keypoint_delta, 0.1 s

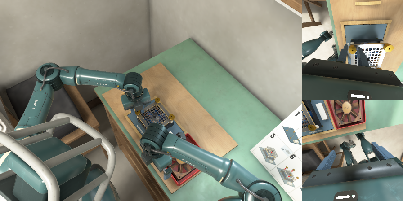R -8 846 292, 0 100 0, 58 0 -81, 110. L -85 945 553, 1 100 0, 94 -1 33, 29. Base. Camera 1854, -2 84 54, 100 3 0

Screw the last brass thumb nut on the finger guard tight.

R500500500 L500500500487500520513500481 B500500500
